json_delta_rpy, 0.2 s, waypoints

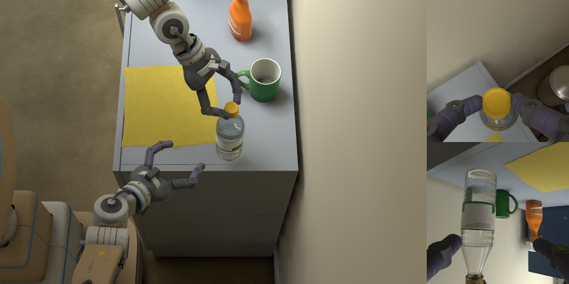R 457 117 159, 55 73 -41, -79 61 0, 72, tips 0 -45 146, 0 44 147. L 558 192 248, 50 -32 -81, -55 -84 0, 24, tips 0 20 145, 0 -21 146. Camera 537 -410 1321, -1 44 -90, 100 0 -1

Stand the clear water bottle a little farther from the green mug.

{"right": {"position": {"x": 0.1, "y": -0.1, "z": -0.1}, "thumb": {"thumb_x": 0.0, "thumb_y": 0.2, "thumb_z": 0.0}, "index": {"index_x": 0.0, "index_y": 0.5, "index_z": 0.0}}, "left": {"position": {"x": -31.4, "y": -1.5, "z": -5.9}, "rotation": {"roll": 0.0, "pitch": 0.4, "yaw": -0.2}, "grip": 0.08, "thumb": {"thumb_x": 0.0, "thumb_y": -26.6, "thumb_z": -12.8}, "index": {"index_x": 0.0, "index_y": 38.6, "index_z": -20.7}}}
